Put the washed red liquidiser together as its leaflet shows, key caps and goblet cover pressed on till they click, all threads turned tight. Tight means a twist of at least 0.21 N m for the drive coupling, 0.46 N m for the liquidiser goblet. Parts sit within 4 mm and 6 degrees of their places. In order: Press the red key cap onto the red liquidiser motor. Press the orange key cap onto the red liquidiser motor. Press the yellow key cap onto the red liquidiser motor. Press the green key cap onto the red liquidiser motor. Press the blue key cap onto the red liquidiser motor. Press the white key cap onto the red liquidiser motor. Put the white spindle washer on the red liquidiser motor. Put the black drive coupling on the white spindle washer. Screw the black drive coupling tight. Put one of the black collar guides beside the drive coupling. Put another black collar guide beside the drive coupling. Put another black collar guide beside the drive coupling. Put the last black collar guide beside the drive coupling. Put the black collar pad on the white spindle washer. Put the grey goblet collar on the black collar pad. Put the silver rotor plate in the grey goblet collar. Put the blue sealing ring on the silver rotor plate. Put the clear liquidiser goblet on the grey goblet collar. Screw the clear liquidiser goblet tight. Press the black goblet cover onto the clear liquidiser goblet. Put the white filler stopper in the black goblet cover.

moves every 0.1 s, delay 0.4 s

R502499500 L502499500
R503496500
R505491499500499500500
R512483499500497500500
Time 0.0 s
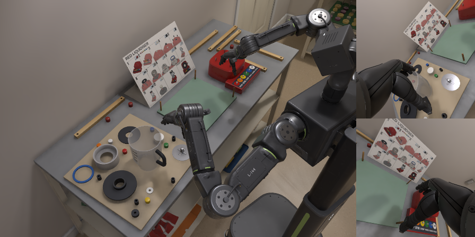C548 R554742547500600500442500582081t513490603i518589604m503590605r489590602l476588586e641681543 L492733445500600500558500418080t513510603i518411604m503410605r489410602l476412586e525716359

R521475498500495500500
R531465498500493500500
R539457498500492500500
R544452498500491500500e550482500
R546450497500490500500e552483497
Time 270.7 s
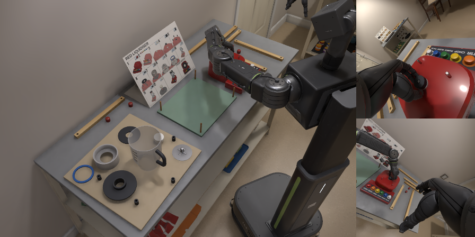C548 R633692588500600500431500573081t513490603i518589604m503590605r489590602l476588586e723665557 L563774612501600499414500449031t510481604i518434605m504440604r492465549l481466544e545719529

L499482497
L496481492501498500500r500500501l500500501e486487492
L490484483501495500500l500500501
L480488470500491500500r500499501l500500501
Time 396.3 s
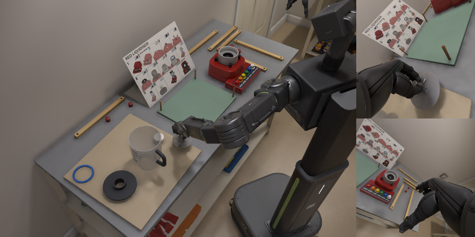C548 R633692587500600500432500574081t513490603i518589604m503590605r489590602l476588586e722665556 L498783480500600500536500407008t513471604i519451604m505448605r492466548l482466544e535692409

L519476566501505500500r499499499l500499499
L522476565
L525476563
L528476562
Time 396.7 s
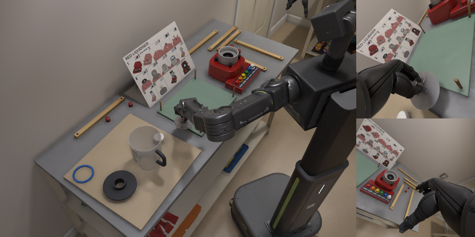C548 R633692587500600500432500574081t513490603i518589604m503590605r489590602l476588586e722666556 L502775504500600500525500403008t513470603i519451604m505448605r492465548l482466543e524697420

L530477561
L532477561
L533478561
L535478560e486520564
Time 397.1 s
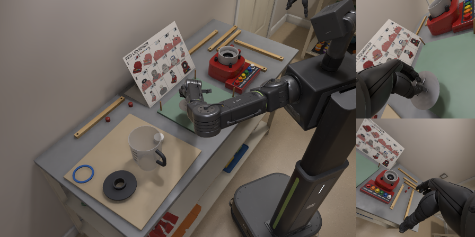C548 R633692587500600500432500574081t513490603i518589604m503590605r489590602l476588586e722666556 L508769523500600500522500402008t513470603i519451604m505448605r491464547l482465542e517702429

L537479559e491517569
L538479558e496513571
L539480558500499501500e500511571
L540482557e506509573
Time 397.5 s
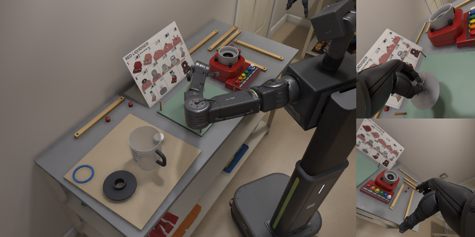C548 R633692587500600500432500574081t513490603i518589604m503590605r489590602l476588586e722666556 L517762543500600500522500403008t513470603i519451604m505448605r491464547l481465542e511710446

L541484557e511507572
L542487557501499500500e516504570
L543489558e520492569
L543493558501498500500e524484566
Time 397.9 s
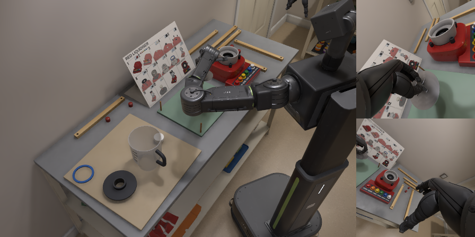C548 R633692587500600500432500574081t513490603i518589604m503590605r489590602l476588586e722665556 L529756562500600500522500403008t513470603i519451604m505448605r491464547l481465542e509715468

L542495558e530483566
L542497557e534489561
L541499555501499501500e538495557
L538500549e539498551
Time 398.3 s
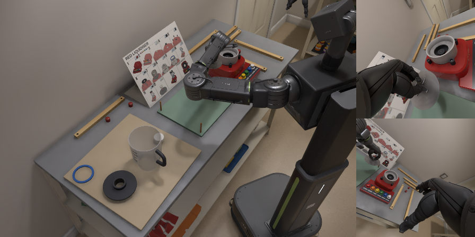C548 R634692587500600500432500574081t513490603i518589604m503590605r489590602l476588586e722665556 L542752580500600499524499403008t513470603i519451604m505448605r491464547l481465542e513717491

L531501541501499500500
L522504528501499500500
L512509515
L504511505
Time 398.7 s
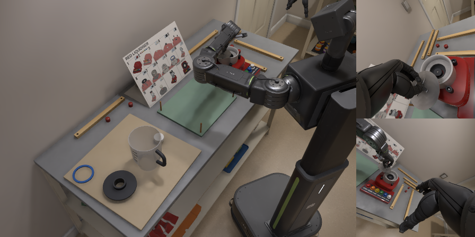C548 R634692587500600500432500574081t513490603i518589604m503590605r489590602l476588586e722665556 L556751599500600499525499403008t513470603i519451604m505448605r491464547l481465542e523712511

hold
hold
L500500499501500500500
hold
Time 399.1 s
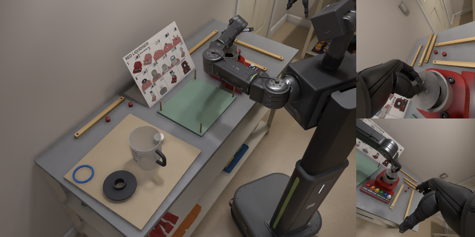C548 R634692588500600500432500574081t513490603i518589604m503590605r489590602l476588586e722666555 L565753611500600499526499404008t513470603i519451604m505448605r491464547l481465542e533713522

hold
L498504501
L496509502
L496513502i500502500m500508497
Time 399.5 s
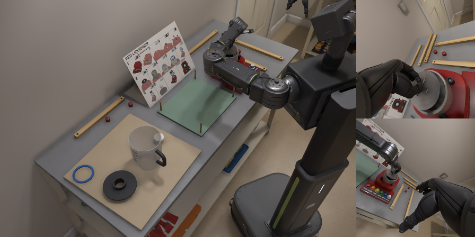C548 R634692587500600500432500574081t513490603i518589604m503590605r489590602l476588586e722666555 L564754611500600500526500404008t513470603i519451604m505448605r491464547l481465542e533714522

L498514501
L500514500
L500515499
L500516498t499489497
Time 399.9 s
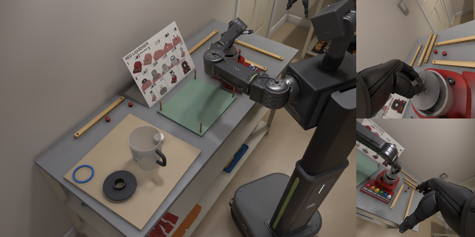C548 R634692587500600500432500574081t513490603i518589604m503590605r489590602l476588586e722666555 L564756612500600500526500404008t513470603i519451604m505448605r491464547l481465542e533714522

L499515499
hold
L500504498
hold
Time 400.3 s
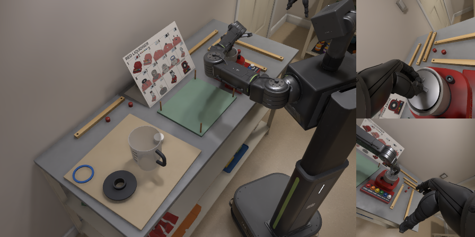C548 R634692587500600500432500574081t513490603i518589604m503590605r489590602l476588586e722666555 L564762612500600500526500404008t514471604i520452605m505449605r491464547l481465542e534718522

hold
hold
Lt498490497i499502499m500509496
hold
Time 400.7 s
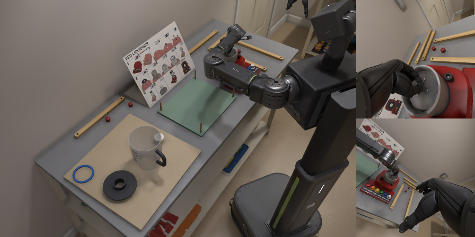C548 R634692587500600500432500574081t513490603i518589604m503590605r489590602l476588586e722666555 L563764612500600500526500404007t513470604i520452605m505448605r491464547l481465542e534719522

L500500499t499493498m500507497
Lt500497499i500501500m500502499
Lt500501500i501500500m500499500
Lt500501500i500498500m500499500
Lt500502500i500498500m500498500
Lt500502500i500497500m500498500
Lt500506500i500493501m500494500r500501501l500500501
Lt500506500i500493501m500495500r501502503l501502502
Lt499505500i500494500m500497500r500501505l500501503
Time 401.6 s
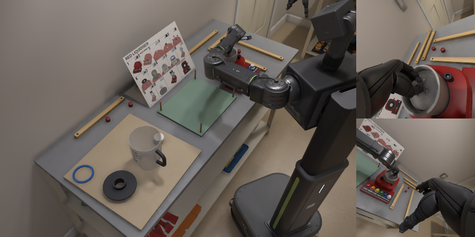C548 R634692587500600500432500574081t513490603i518589604m503590605r489590602l476588586e722666555 L563764612500600500526500404011t514472604i520451605m505447605r491464547l481465542e534719522

Lt499503500i500497500r500501504l501501505
Ll500501504
Lr500500502l500500503
L500498499r500500502
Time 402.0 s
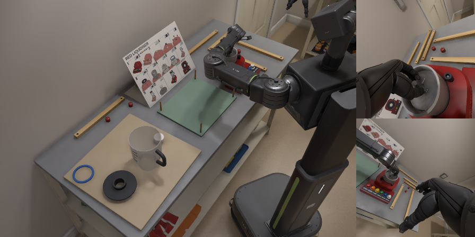C548 R634692587500600500432500574081t513490603i518589604m503590605r489590602l476588586e722666556 L563765612500600500526500404022t513478604i520444605m505441605r492466549l482466544e534719522

L500492499l500500501
L500484499r500500502
L500475498e500485503
L500470498l501500501
L500471498r500500501
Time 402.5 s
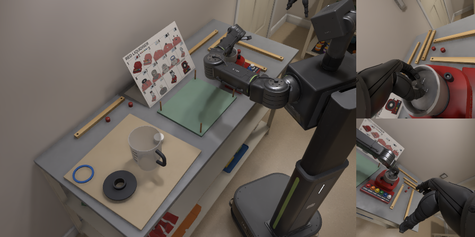C548 R634692587500600500432500574081t513490603i518589604m503590605r489590602l476588586e722666555 L563764612500600500526500404025t513480604i520442605m505441605r491466553l482467548e534719522

L500476498
L500484499
hold
hold
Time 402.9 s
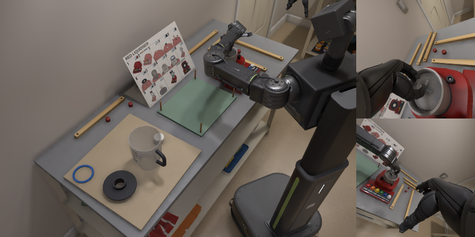C548 R634692587500600500432500574081t513490603i518589604m503590605r489590602l476588586e722665556 L563757612500600500526500404025t513480604i520442605m505441605r491466555l482467549e533714522

hold
hold
hold
hold
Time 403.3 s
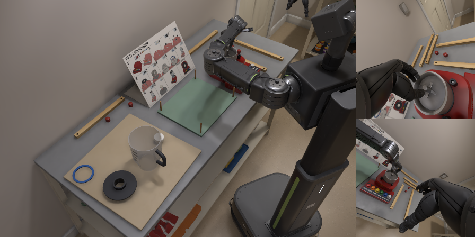C548 R634692587500600500432500574081t513490603i518589604m503590605r489590602l476588586e722665556 L563752612500600500526500404025t513480604i520442605m505441605r491466555l482467550e533712522

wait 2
B498503500
L500499498 B494510500
L499499497 B487522500
B480534500
B474544501
B470551501
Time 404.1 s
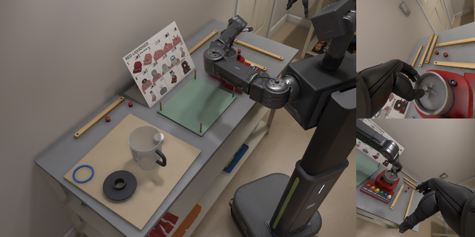C548 R634693587500600500432500574081t513490603i518589604m503590605r489590602l476588586e721665554 L563752611499600500526500404025t513480604i520442605m505441605r491466555l482467550e532712521

B467556501
B466558500
B467556500
B469553500
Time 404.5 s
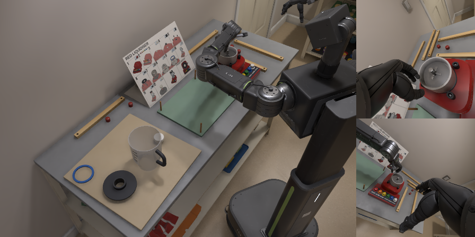C548 R621692570500600500432500573081t513490603i518589604m503590605r489590602l476588586e709665539 L550752595500600500526500404025t513480604i520442605m505441605r491466555l482467550e520712505

B473547501
B478538500
B484527500
B491515500
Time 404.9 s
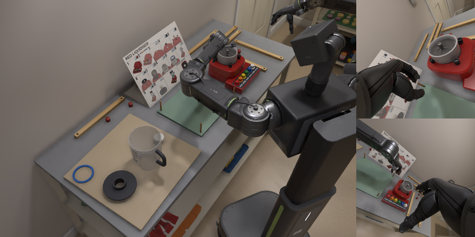C548 R607692552500600500432500573081t513490603i518589604m503590605r489590602l476588586e697665523 L536752576500600500526500404025t513480604i520442605m505441605r491466555l482467550e508712489

hold
hold
hold
hold
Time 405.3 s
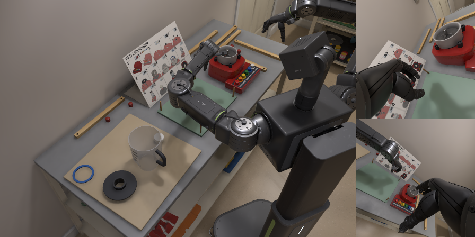C548 R595692538501600500432500573081t513490603i518589604m503590605r489590602l476588586e686665508 L525752562500600500527500404025t513480604i520442605m505441605r491466555l482467550e497712474

hold
hold
Lt500504501i500495501m500503498
Lt500513502i498485502m499514488
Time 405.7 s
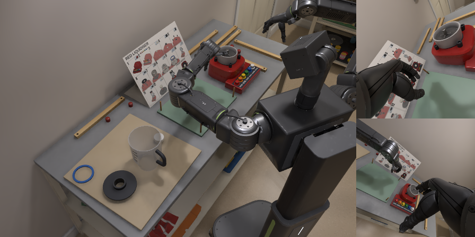C548 R597693539500600500432500573081t513490603i518589604m503590605r489590602l476588586e685665507 L526752564499600500527500404025t513480604i520442605m505441605r491466555l482467550e496712473

Lt500523500i497476500m499520475
Lt500526498i495476498m500516467
Lt500519497i494484497m501509472
Lm501503485
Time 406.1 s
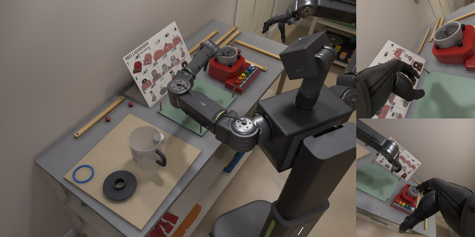C548 R596692538500600500432500573081t513490603i518589604m503590605r489590602l476588586e685665507 L526752563500600500527500404028t512482605i520439606m505443604r491466555l482467550e496712473

Li498498499m501502494
Lm500500496
hold
hold
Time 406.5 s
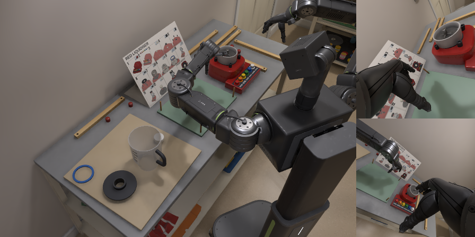C548 R596692538500600500432500573081t513490603i518589604m503590605r489590602l476588586e685665507 L526752563500600500527500404059t512509604i513412604m505464566r491466555l482467550e496712473

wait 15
L496498496500499500500t500493501i500503501
L490497493500498500500t500490499i500508499
L478499486500496500500t500486494i500512493
L465503479500493500500t500487487i500511488
L452507471500490500500t500490488i500510487
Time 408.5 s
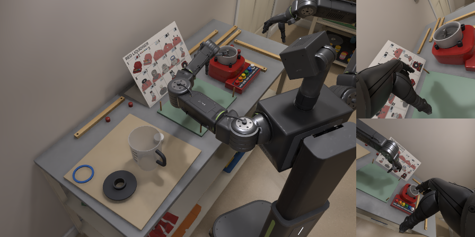C548 R596692539500600500432500573081t513490603i518589604m503590605r489590602l476588586e685665507 L526752563500600500527500404060t512510603i513413604m505464563r491466555l482467550e496712473

L443510466500489500500t501490492i501510493
L439512463500488500500t501490497i501511497e471503460
L437512463500488500500t501489499i501510500
L438513462500487500500t500498499i500501499
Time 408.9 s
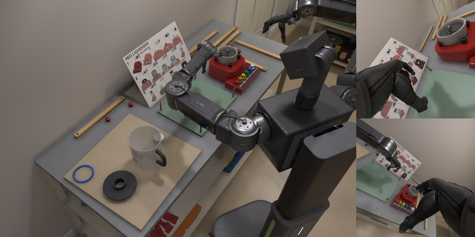C548 R596692539500600500432500573081t513490603i518589604m503590605r489590602l476588586e685665507 L519752559499600500531500405035t513493596i513428596m505464563r491466555l482467550e490713467

L439513462499487500500t500497499i500502499m500500498r500500498l500500499
L439514461499487500500t500502500i500503500m501500500r501500500l500501500
L439514461499488500500t500499501m500500501r500500501
L440515461500488500500t500497501m500500501r500500501l500500501e487502462
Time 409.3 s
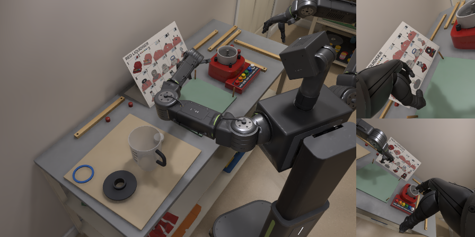C548 R596692538500600500432500573081t513490603i518589604m503590605r489590602l476588586e685665507 L499756548500600501544501410017t514481591i514440592m505464563r491466555l482467550e481714453

L440515461500488500500t500498500e489500463
L441516460500488500500t501496498i501504498m500500498r500500498l500499499e491499465
L441516459500488500500t500499500i500501500m500499500r499500500l501500500
L442516458500487500500t500498499i500502499m500500499r500500499
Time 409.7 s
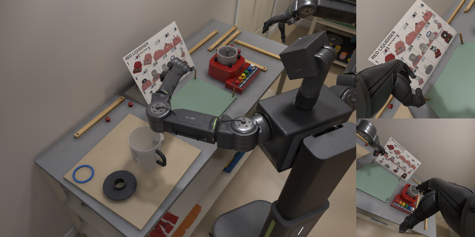C548 R596692539500600500432500573081t513490603i518589604m503590605r489590602l476588586e685665507 L482760537500600500554500416016t514482590i514442591m506464562r492466555l482468550e476716443

L443515457500487501500t500500501i500498501m500500501r500500501
L444515456500487501500
L445515455500487501500
L445514454500487500500
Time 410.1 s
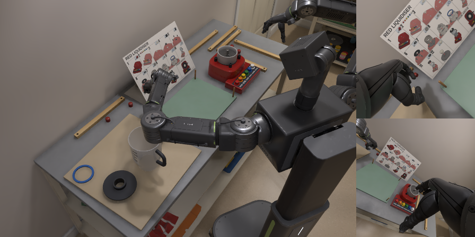C548 R596692538500600500432500573081t513490603i518589604m503590605r489590602l476588586e685665507 L462766525500600500565500424011t514478590i515445591m505463561r492466555l482467550e473716431

L446514453500486500500
L447513451500486500500
L450514450500487501500
L453514447500488501500
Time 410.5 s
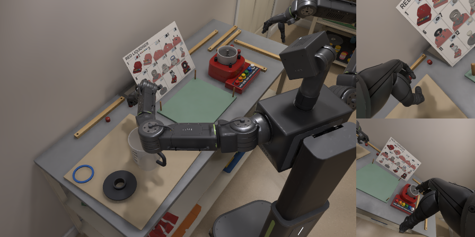C548 R596692538500600500432500573081t513490603i518589604m503590605r489590602l476588586e685665507 L443771512500600500575500434012t514478591i515443591m505463562r492466556l483467550e472716421

L456515443499489501500
L461515440500490500500
L465515438500491500500
L470515436500492500500
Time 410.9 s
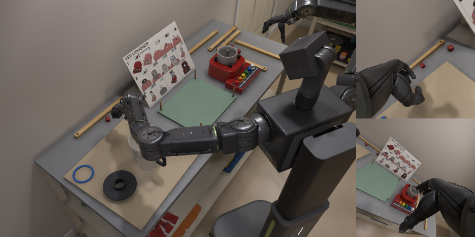C548 R596692538500600500432500573081t513490603i518589604m503590605r489590602l476588586e685665507 L426776497501600501584500446012t514478591i515443591m505463562r492466556l483467550e471716414

L473516434500493501500
L477516432500495501500
L479516432500496501500
L481516432500496500500
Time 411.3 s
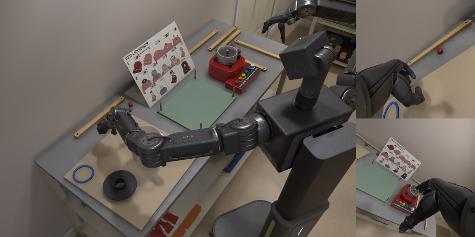C548 R596692538500600500432500573081t513490603i518589604m503590605r489590602l476588586e685665507 L411782476501600500590500457012t514478591i515443591m505463562r492466556l483467550e472715404

L482516434499496500500
L485515442500496500500
L488513453
L493512470
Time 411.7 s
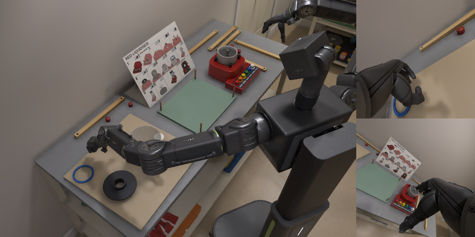C548 R596692538500600500432500573081t513490603i518589604m503590605r489590602l476588586e685665507 L403787455500600501593500462012t514478591i515443591m505463562r492466556l483467550e474713396

L497512483
L499509493
hold
hold
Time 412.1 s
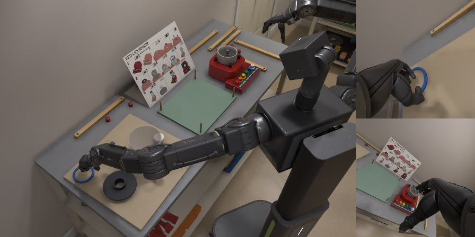C548 R596692538500600500432500573081t513490603i518589604m503590605r489590602l476588586e685665507 L397793437500600501594500466012t514478591i515443591m505463562r492466556l483467550e475713393

hold
L502499500
hold
hold
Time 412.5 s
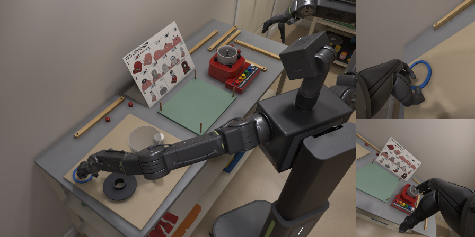C548 R596692538500600500432500573081t513490603i518589604m503590605r489590602l476588586e685665507 L396795434500600501594500466012t514478591i515443591m505463562r492466556l483467550e474714394

hold
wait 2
L502499500
L503499501
hold
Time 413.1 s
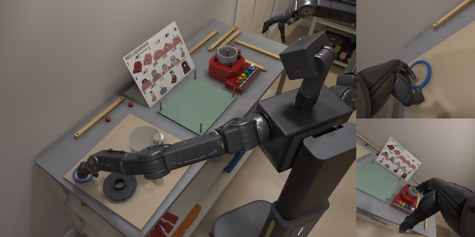C548 R596692538500600500432500573081t513490603i518589604m503590605r489590602l476588586e685665507 L397796434500600501594500466012t514478591i515443591m505463562r492466556l483467550e474714394

hold
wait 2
R500501503
R499504508
R496515518500499500500
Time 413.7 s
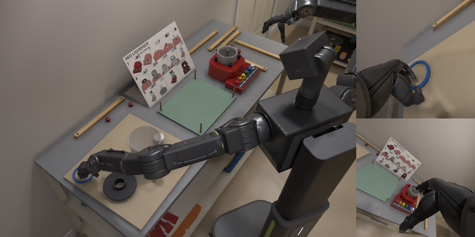C548 R596692538500600500432500573081t513490603i518589604m503590605r489590602l476588586e685665507 L397796435500600501594500466012t514478591i515443591m505463562r492466556l483467550e474714394

R492526528500498500500
R489539538500497500500
R487546544500497500500e484516521
R486551547501497501500e481517522
R485552547501497501500e479518522
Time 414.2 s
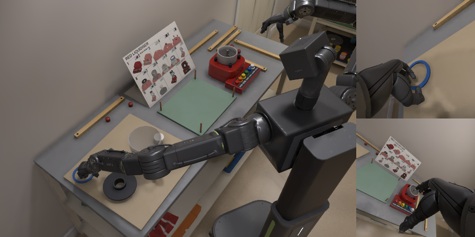C548 R594696543500600500431501573081t513490603i518589604m503590605r489590602l476588586e683667509 L397796435500600501594500466012t514478591i515443591m505463562r492466556l483467550e474714394

R485553547501497501500e477520523
R485554547e474522523
R486555548501498501500e472525523
R486555547e471527522
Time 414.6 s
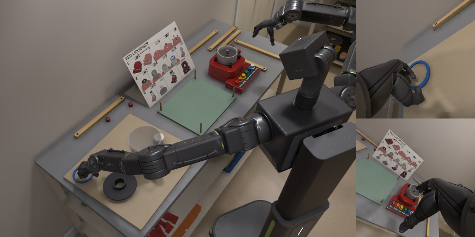C548 R590709556501600499429501571081t513490603i518589604m503590605r489590602l476588586e679671515 L397796435500600500594500466012t514478591i515443591m505463562r492466556l483467550e474714394

R486554547e468530522
R486554546501499501500e465532521
R486554546e463535519
R487553544e461537517
